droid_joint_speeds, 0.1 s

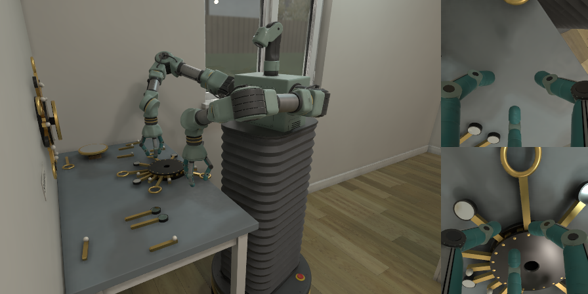R joints -40 117 11 120 -103 60 76, 362 -416 906, 0 0 -100, -64 77 0, 42, tips 0 -29 147, 25 15 146, -25 14 146. L joints 98 1 -110 102 -109 81 -132, 394 -69 906, -1 0 -100, -88 47 1, 60, tips 0 38 146, 33 -19 147, -33 -19 147. Torso joints 378. Base. Camera 1022 684 1404, -67 -66 -35, -70 71 1

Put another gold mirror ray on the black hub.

[0.15, -0.16, -0.16, -0.31, 0.14, 0.09, -0.19, 0.70, 0.000, 0.000, 0.000, 0.000, 0.000, 0.000, 0.000, 0.000, 0.000, -0.08, 0.08, 0.07, -0.13, -0.15, 0.13, 1.37, 0.58, 0.000, 0.000, 0.000, 0.000, 0.000, 0.000, 0.000, 0.000, 0.000, 0.000, 0.000, 0.000, 0.00]
